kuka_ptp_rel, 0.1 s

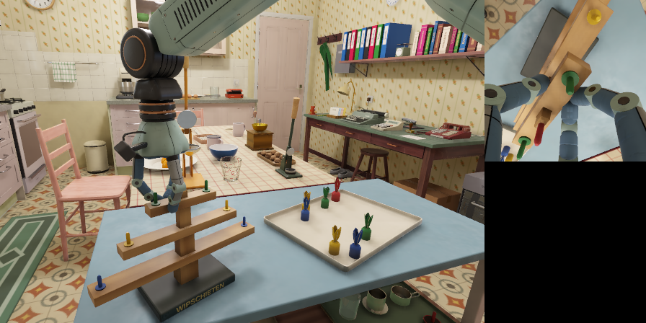R joints -40 39 71 -7 65 18, 449 387 957, -1 -2 -100, 91 42 -2, 18, tips 0 -26 147, 6 11 143, -8 10 143. Torso joints 252. Base. Camera -51 395 1177, 92 -28 -29, -29 -96 2

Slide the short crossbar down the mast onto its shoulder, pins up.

PTP_REL {A1 0.02, A2 -0.05, A3 -0.04, A4 0.02, A5 0.09, A6 -0.04}
GRIP(23.8)
SET_thumb({thumb_x 0.0, thumb_y -2.3, thumb_z -0.3})
SET_index({index_x 2.0, index_y 1.4, index_z 0.1})
SET_middle({middle_x -2.1, middle_y 1.4, middle_z 0.1})
